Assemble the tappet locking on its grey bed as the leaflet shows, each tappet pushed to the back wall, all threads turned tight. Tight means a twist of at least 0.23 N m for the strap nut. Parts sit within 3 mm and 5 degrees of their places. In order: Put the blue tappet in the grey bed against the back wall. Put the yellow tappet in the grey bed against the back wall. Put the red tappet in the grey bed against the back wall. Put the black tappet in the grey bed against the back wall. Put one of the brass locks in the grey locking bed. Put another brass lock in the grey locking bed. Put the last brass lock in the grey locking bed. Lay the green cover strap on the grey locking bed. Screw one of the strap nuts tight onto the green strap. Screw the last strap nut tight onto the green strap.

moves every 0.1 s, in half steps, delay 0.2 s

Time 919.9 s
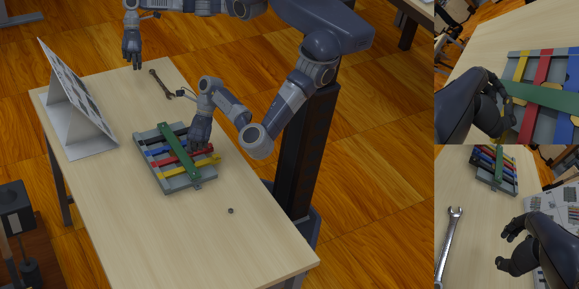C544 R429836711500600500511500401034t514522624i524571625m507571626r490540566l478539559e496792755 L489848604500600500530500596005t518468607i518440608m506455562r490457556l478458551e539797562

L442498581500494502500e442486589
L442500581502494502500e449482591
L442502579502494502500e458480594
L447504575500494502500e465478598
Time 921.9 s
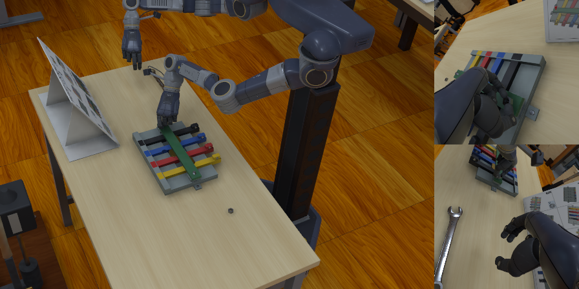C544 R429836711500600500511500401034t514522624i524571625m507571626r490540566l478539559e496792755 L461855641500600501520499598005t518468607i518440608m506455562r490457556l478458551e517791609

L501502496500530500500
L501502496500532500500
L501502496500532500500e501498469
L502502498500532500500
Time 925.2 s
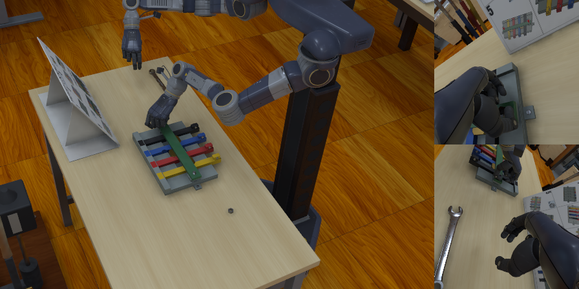C544 R429836711500600500511500401034t514522624i524571625m507571626r490540566l478539559e496792755 L456856641500600501571499570012t519472607i518435607m506457571r490459563l478460557e519792594

L535500490t495496498
L543500527t496496498
L519500537t499499500m500500501r500500501
L485500524t501500500
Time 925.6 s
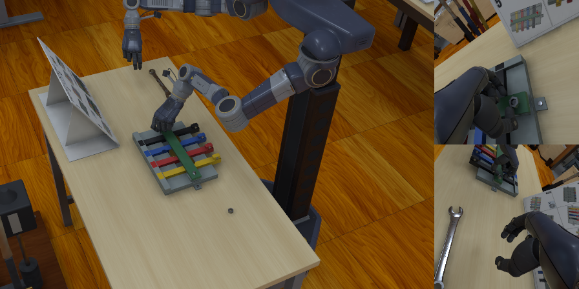C544 R429836711500600500511500401034t514522624i524571625m507571626r490540566l478539559e496792755 L462856637500600501571500570012t517472607i518435608m506457573r490459565l478460559e521793588

L479498527e485486532
L484498536l501501501
L470500505i501505498
L460498466
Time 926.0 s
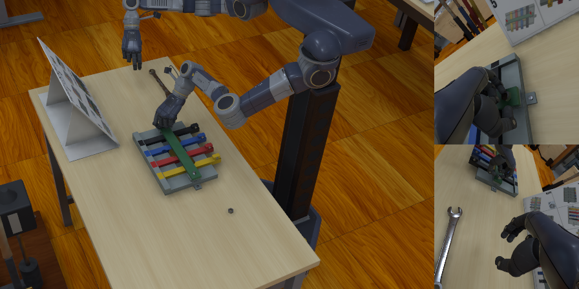C544 R429836711500600500511500401034t514522624i524571625m507571626r490540566l478539559e496792755 L462856643500600500570500571013t517471606i517430609m506457574r490459565l478460559e519793594

L487496460
L523498474
L530502471t498500500
L525502464e509502467
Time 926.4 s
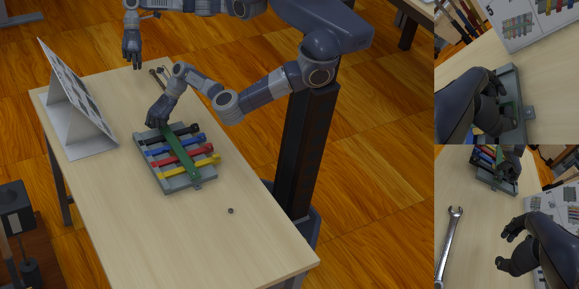C544 R429836711500600500511500401034t514522624i524571625m507571626r490540566l478539559e496792755 L456856641500600501571499570011t519472606i518435607m506457574r490459566l479461560e518792594

L537500490t494497499e505502487
L545498527t496496498e501506512
L519500537t499499499
L483500524t501500500
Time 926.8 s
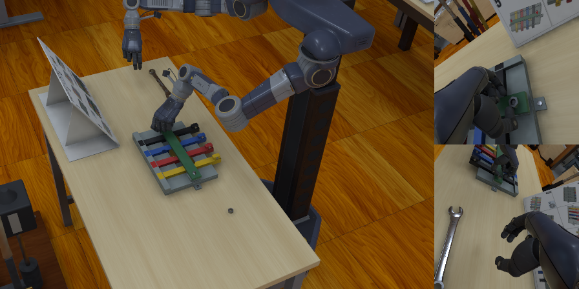C544 R429836711500600500511500401034t514522624i524571625m507571626r490540566l478539559e496792755 L462856637500600501571500570012t517472607i518435607m506457574r490459566l479461560e521793588

L478498528i500499500
L484498536
L470500505500502500500i501505499
L460500466i501506499
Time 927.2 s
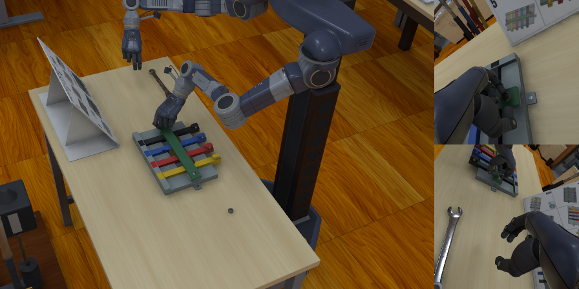C544 R429836711500600500511500401034t514522624i524571625m507571626r490540566l478539559e496792755 L462856643500600500570500571013t517472606i517430609m506457574r490459566l479461560e519793594

L487498460i500502500e501494475
L523498474
L528498471i500499500
L525500464
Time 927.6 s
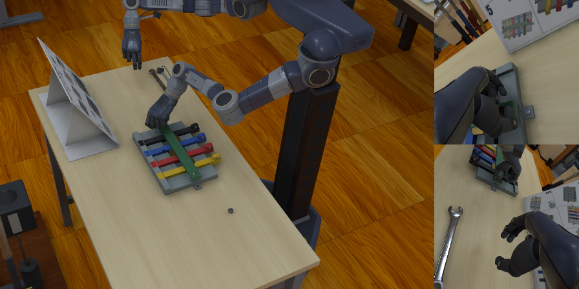C544 R429836711500600500511500401034t514522624i524571625m507571626r490540566l478539559e496792755 L456856641500600500571500570011t519472606i518435608m506457574r490459566l479461560e518792594

L535500490t495497498
L543500527t497496498
L520500536t499499499e492498528
L485498524t501500500
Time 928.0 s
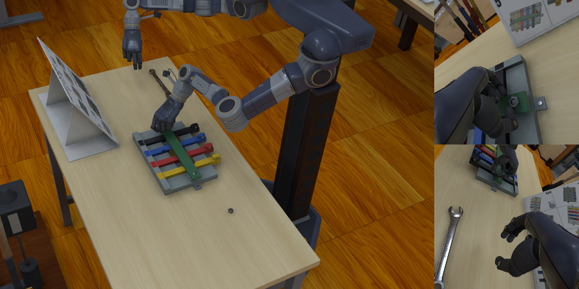C544 R429836711500600500511500401034t514522624i524571625m507571626r490540566l478539559e496792755 L462856637500600500571500570012t517472607i518434608m506457574r490459566l479461560e521794589

L478498528
L483498535
L470500505i501506498
L460500466
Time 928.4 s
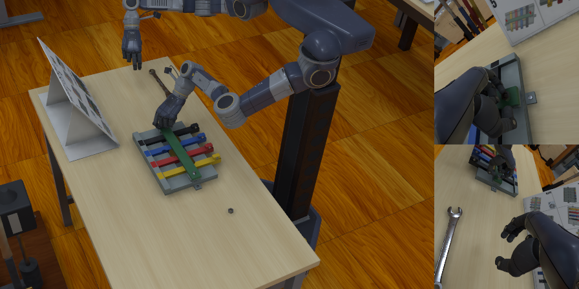C544 R429836711500600500511500401034t514522624i524571625m507571626r490540566l478539559e496792755 L462856643500600500570500571013t517471606i517430609m506457574r490459566l479461560e519793594

L487496460i500502500
L523496474i500500501e506500472
L528500471
L525500464498500500500t495499500i500499500
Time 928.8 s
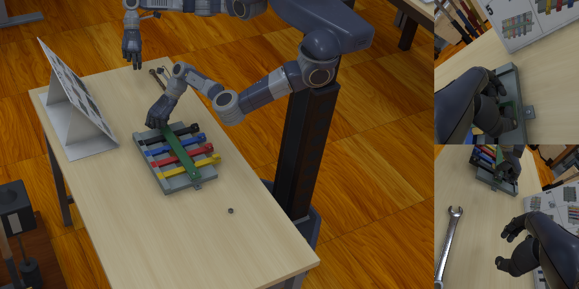C544 R429836711500600500511500401034t514522624i524571625m507571626r490540566l478539559e496792755 L456856641500600500571499570011t519472606i518435607m506457574r490459566l479461560e519792594

L536502488
L545500525t495496498
L520500536t499499499
L483498524t501500500
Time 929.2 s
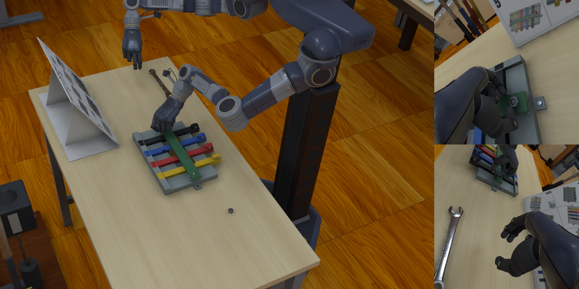C544 R429836711500600500511500401034t514522624i524571625m507571626r490540566l478539559e496792755 L462856637500600500571500570012t517473607i518434608m506457574r490459566l479461560e521794589

L476498528e483486535
L483498535
L472498504i501505498
L460500466i501507498
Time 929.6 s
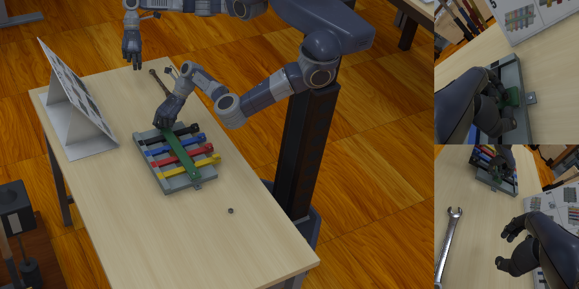C544 R429836711500600500511500401034t514522624i524571625m507571626r490540566l478539559e496792755 L462857643500600500571500571013t517472607i517430609m506457574r490459566l479461560e519793595

L487498460i500502500
L523498476
L528500471i500499500e509502469
L524502462t495499499i500499500
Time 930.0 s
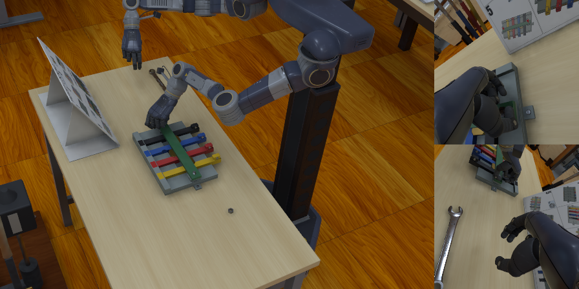C544 R429836711500600500511500401034t514522624i524571625m507571626r490540566l478539559e496792755 L456856641500600500571500570012t519473607i518436607m506457574r490459566l479461560e519792594

L538502487
L546500524t495495497
L520500536t499498499
L483498524t501500500
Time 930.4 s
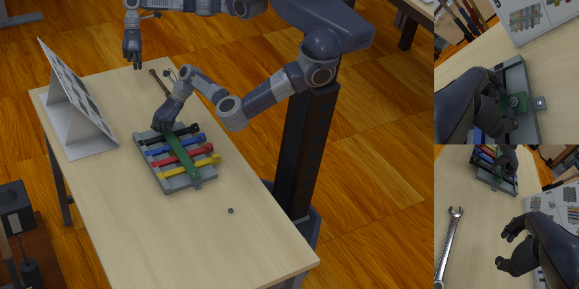C544 R429836711500600500511500401034t514522624i524571625m507571626r490540566l478539559e496792755 L462856637500600500571500570012t518473607i518434608m506457574r490459566l479461560e521794589

L476498528
L484498538e484488538
L489500515i501505498
L488500484i501507498
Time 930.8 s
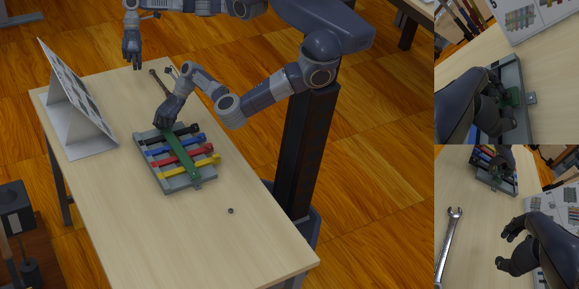C544 R429836711500600500511500401034t514522624i524571625m507571626r490540566l478539559e496792755 L462856643500600500571500571013t517471606i517430609m506457574r490459566l479461560e520794595

L499498469i500503499
L513498477i500500501
L511498487i500499500
Li500499500
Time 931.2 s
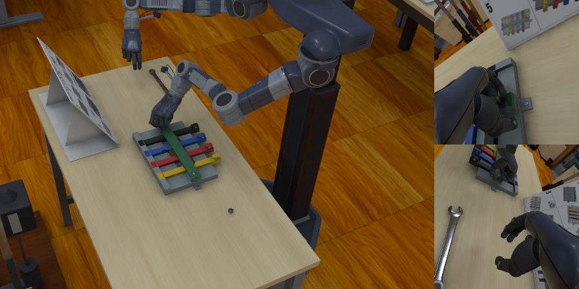C544 R429836711500600500511500401034t514522624i524571625m507571626r490540566l478539559e496792755 L459857642500600500571500570011t518472606i518435607m506457574r490459566l479461560e519793594

hold
hold
L502500498500512500500
L501500494500524500500
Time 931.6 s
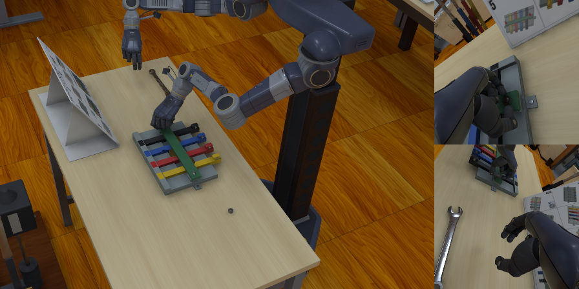C544 R429836711500600500511500401034t514522624i524571625m507571626r490540566l478539559e496792755 L461857641500600500571500570011t518472606i518434608m506457574r490459566l479461560e520793593

L501500494500530500500
L503500497500528500500e504492474
L504498499500516502500
hold
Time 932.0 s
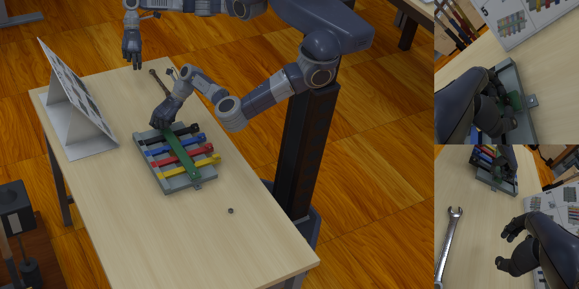C544 R429836711500600500511500401034t514522624i524571625m507571626r490540566l478539559e496792755 L460857640500600500581500559011t518472606i518434608m506457574r490459566l479461560e521793588

L502498502500502500500
hold
hold
Lt500496500i500504500
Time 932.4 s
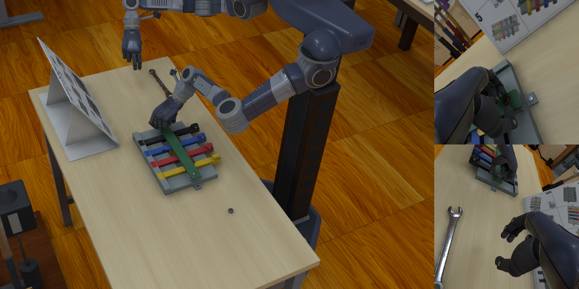C544 R429836711500600500511500401034t514522624i524571625m507571626r490540566l478539559e496792755 L460857640500600500585500552011t518472606i518434608m506457574r490459566l479461560e521792586

Lt500495500i500505500
hold
Lt500502500i501505500
L502500498i501505500
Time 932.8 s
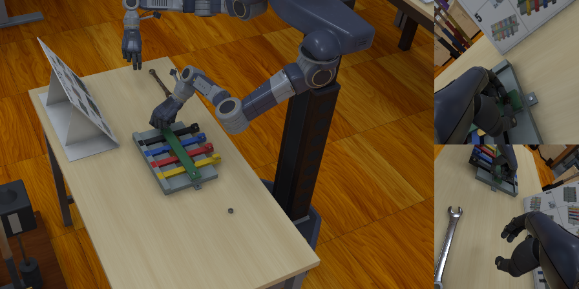C544 R429836711500600500511500401034t514522624i524571625m507571626r490540566l478539559e496792755 L460857640500600500585500552006t518469606i518438608m506457574r490459566l479461560e521792586

Lt500498498i500504498
Lt501488495i502510494m500500498r500500498l500500498
Lt502480490i503516489m500500497r500500497l500500497
L502498500500502500500t502480489i504518488m500500497l501500497
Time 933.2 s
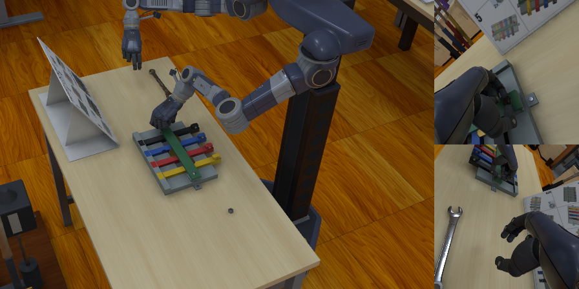C544 R429836711500600500511500401034t514522624i524571625m507571626r490540566l478539559e496792755 L460857640500600500585500552006t518469606i518441608m506457574r490459566l479461560e521792586

L498500498500514500500t503478488i504520487m500500497r499500497l501499497
L493500497500526500500i503521486m500500497r499500497
L493500495500530500500t503478487m500500497l500500498
L493500497500532502500m500500497r500499497l500500498
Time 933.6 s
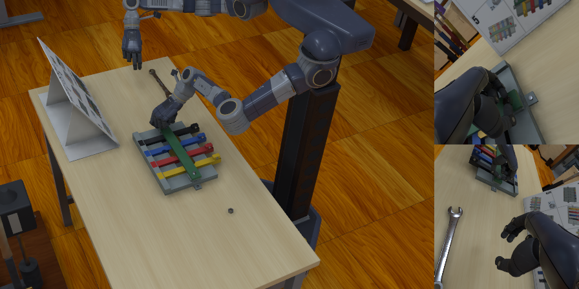C544 R429836711500600500511500401034t514522624i524571625m507571626r490540566l478539559e496792755 L460857640500600500589500546004t518468606i518441608m507456570r490459562l479461556e521792585

L494500499500532502500e506488472
L494500499500532500500i504520485m500500497r500499497l500499498
L494500499500532500500
L496500499500532502500
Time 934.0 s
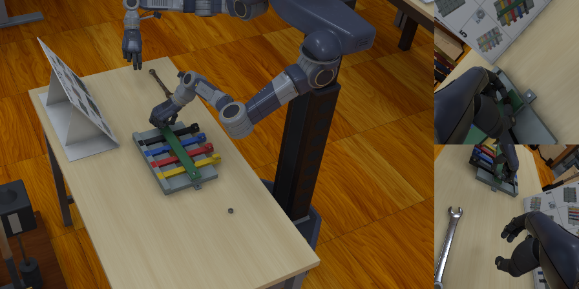C544 R429836711500600500511500401034t514522624i524571625m507571626r490540566l478539559e496792755 L460856640500600500597500523004t517468607i519441608m507456566r490459559l479460553e523791579

L494500499500532502500m500499498r500499498l500499499
L494500501500534500500e504484481
L494500501500534500500
L494500501500532502500
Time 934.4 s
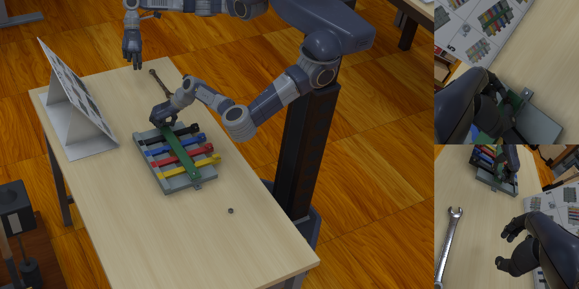C544 R429836711500600500511500401034t514522624i524571625m507571626r490540566l478539559e496792755 L460856640500600500600500498005t518468607i518441608m507456563r490458556l478459552e525789573

L495500503500532502500
L495500503500532502500e497480488
L497502505500534502500
L497502505500532500500
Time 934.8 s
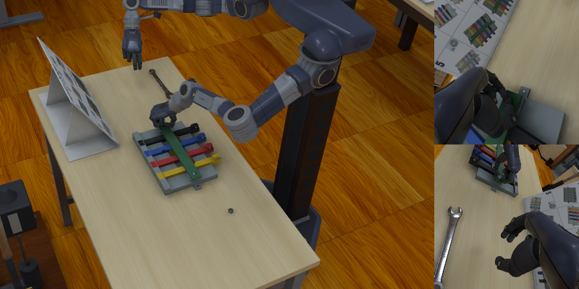C544 R429836711500600500511500401034t514522624i524571625m507571626r490540566l478539559e496792755 L459856640500600500597500474005t519468607i518441608m507455563r490458556l478459551e526786570

L497500505500520500500
hold
hold
L497502505502514502500
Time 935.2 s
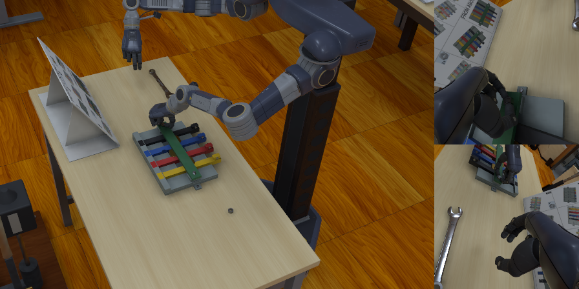C544 R429836711500600500511500401034t514522624i524571625m507571626r490540566l478539559e496792755 L459856640500600499590499457005t520468607i518441608m507455563r490458556l478459551e525782568

L497502507502526502500
L499502506500530500500
L499502506500530500500t499477485r500499500e491482504
L500502508500530502500
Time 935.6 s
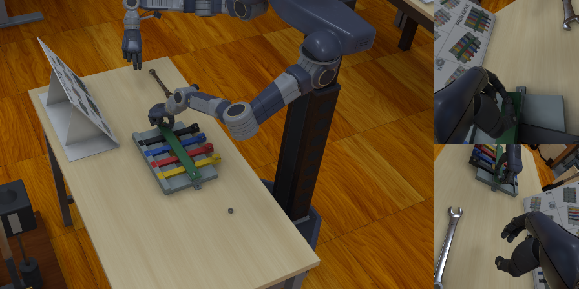C544 R429836711500600500511500401034t514522624i524571625m507571626r490540566l478539559e496792755 L459856640500600500585500447005t520468607i518441608m507455563r490458556l478459551e525780567

L500502508500532502500
L502500508502532502500
L502500510502532500500
L504500509500532500500
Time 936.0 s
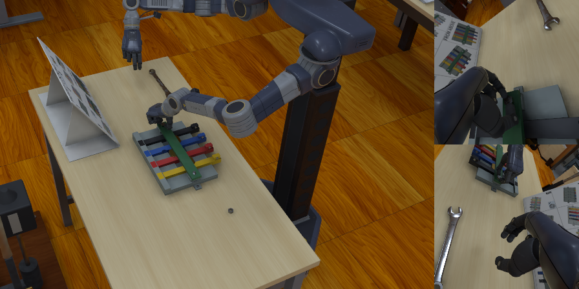C544 R429836711500600500511500401034t514522624i524571625m507571626r490540566l478539559e496792755 L459856640500600499571500430005t522469607i518441608m507455563r490457556l478459551e525778567

L505500511500530502500
L507500511502520500500
hold
hold
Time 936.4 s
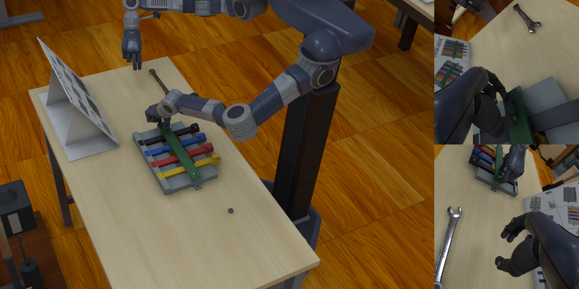C544 R429836711500600500511500401034t514522624i524571625m507571626r490540566l478539559e496792755 L458856640499600500555500417005t520468607i518441609m507455563r490457556l478459551e526782568

hold
Lt499488493i503511493
Lt500501500i500501500
Lt500502500i499499500
Lt500503501i498497500
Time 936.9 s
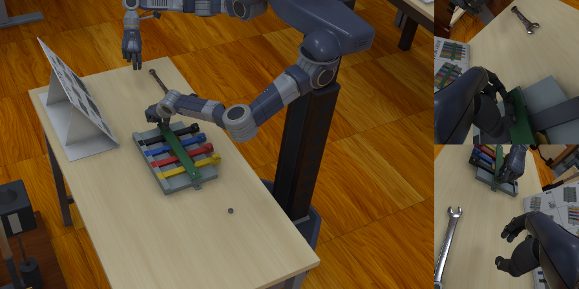C544 R429836711500600500511500401034t514522624i524571625m507571626r490540566l478539559e496792755 L458856640500600500554500416005t520468608i519441609m507455563r490457556l478459551e526783568

L508500508t501504501i499495500
Lt500507499i499491499m500501503r500501502l500501502
Lt499509498i499490499m500501506r500500504l500501504
Lt498509498i499493499m500500506r500501504l500501503
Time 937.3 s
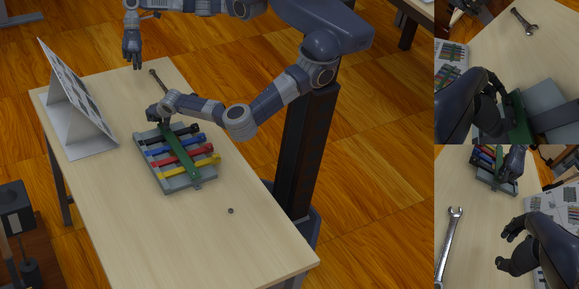C544 R429836711500600500511500401034t514522624i524571625m507571626r490540566l478539559e496792755 L459856642500600500554500416011t518473609i518437609m507455563r490457556l478459551e526783568

Lt499502499m500500506r500503504l501501505
Lt500497500m500500505r500502504
L503494497t500496500m500500504r500502504l501501504
L503484495r500500502l500500502e495484497
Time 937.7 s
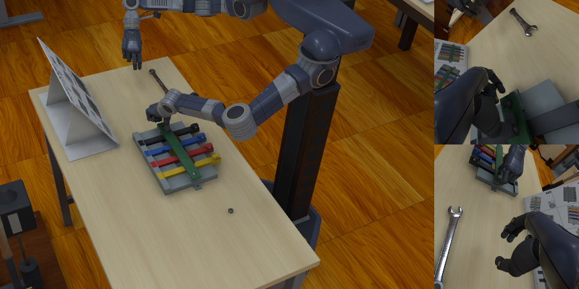C544 R429836711500600500511500401034t514522624i524571625m507571626r490540566l478539559e496792755 L459857642500600500553500415023t517481606i517429608m507456571r490460561l478461557e526783568

L506472490500496500500r500500502e499476488
L514462482500494500500m500500501
L527460465500490500500
L542466441500482500500r500500501
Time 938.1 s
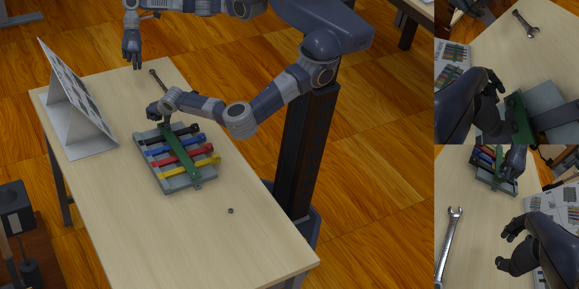C544 R429836711500600500511500401034t514522624i524571625m507571626r490540566l478539559e496792755 L459852641500600500555500417020t517477606i517429608m507456574r490460565l478461559e526780567

L555476424500476500500e554462430
L559486417500472500500e563464433
L561494415500472500500e570474439
L561498415500472500500e578484446
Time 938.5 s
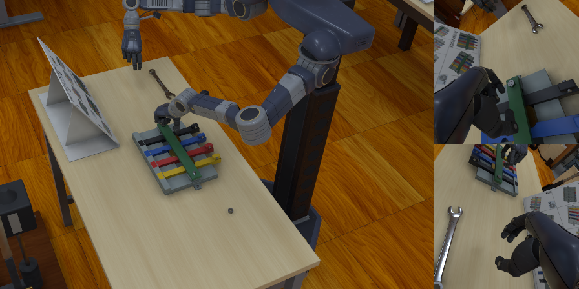C544 R429836711500600500511500401034t514522624i524571625m507571626r490540566l478539559e496792755 L469846627500600500567500426020t517477606i517429608m507456574r490460566l479461559e534773554

L561500417500472498500e585490450
L561500415500472498500e589492457
L563500414500472498500e593492465
L561500415500474500500e596494472
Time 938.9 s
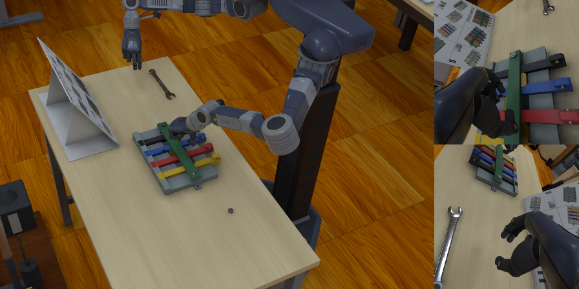C544 R429836711500600500511500401034t514522624i524571625m507571626r490540566l478539559e496792755 L482846608500600500582501442020t517477606i517429608m507456574r490460566l479461559e553769541

L561500415500474500500e600494480
L561500415500472498500e599488486
L561500415498472498500e593486495
L561500415498472500500e595482501
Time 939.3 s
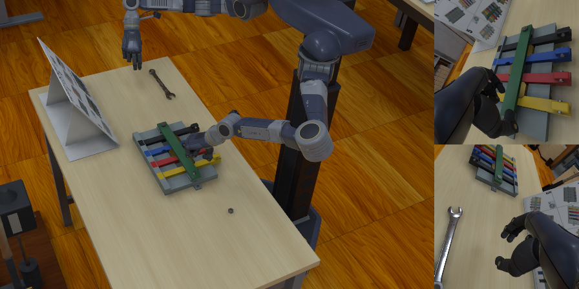C544 R429836711500600500511500401034t514522624i524571625m507571626r490540566l478539559e496792755 L495846589499600501592501461020t517477606i517429608m507456574r490460566l479461559e575767534

L561500415500472500500e592480508
L561500415500472498500e585472512
L559502415500474500500e573470516
L559508417500474500500
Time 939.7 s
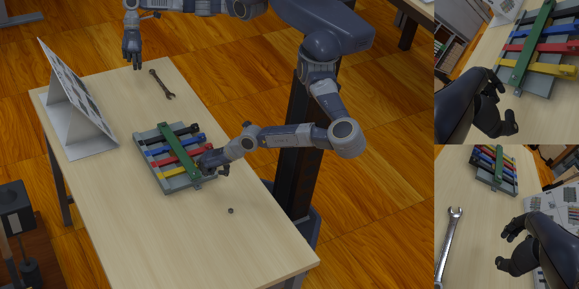C544 R429836711500600500511500401034t514522624i524571625m507571626r490540566l478539559e496792755 L509846570499600500598501482020t517477606i517429608m507456574r490460566l479461559e598764535

L553516425500476498500
L542524441500480498500
L528528461500486500500
L514530478
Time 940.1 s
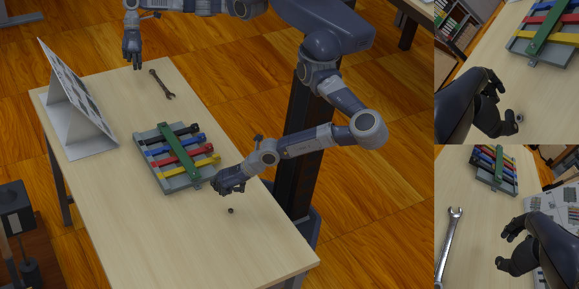C544 R429836711500600500511500401034t514522624i524571625m507571626r490540566l478539559e496792755 L521848553500600500600500501020t517477606i517429608m507456574r490460566l479461559e613759539

L506522492
L502508500
hold
L502498502500498500500
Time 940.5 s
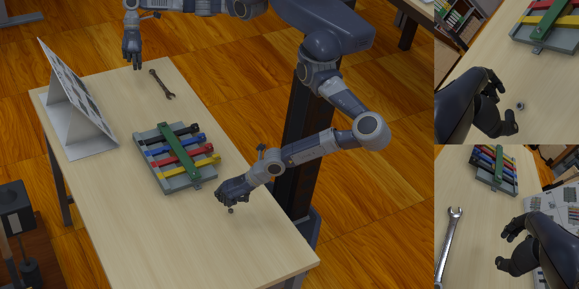C544 R429836711500600500511500401034t514522624i524571625m507571626r490540566l478539559e496792755 L523854548500600500600500505020t517477606i517429608m507456574r490460566l479461559e615762540

hold
hold
L500516500t500499500i500502500
L500532500t501494498i501506498m500500498r500499498l500500499
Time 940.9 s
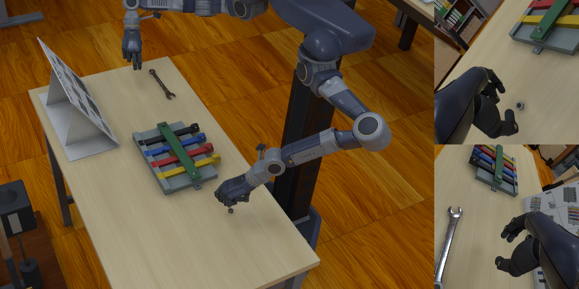C544 R429836711500600500511500401034t514522624i524571625m507571626r490540566l478539559e496792755 L523854548500600500600500506020t517477606i517429608m507456574r490460566l479461559e616762541

L502546500t500498499i500502499m499500500r500499500l501500500
L504552499t501493498i501506498m500500498r500500498l501500499
L502544502t500501501i500501501m500500501r500500501l500500501
L502530502t500497499i501505499m500500498r500500499l500500499
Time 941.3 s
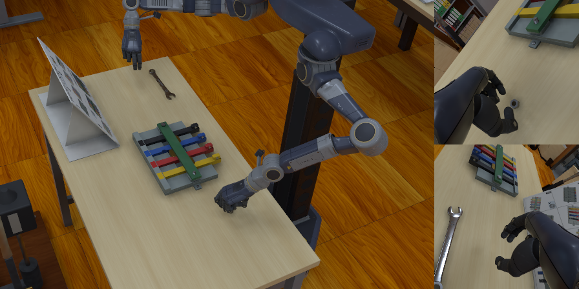C544 R429836711500600500511500401034t514522624i524571625m507571626r490540566l478539559e496792755 L523862548500600500600500506014t517474605i517432606m506456573r490459565l479461559e615768541

L502516502t500503501i500497501m500500502r500500501l500500501
Li499497501
Lm500500502
hold
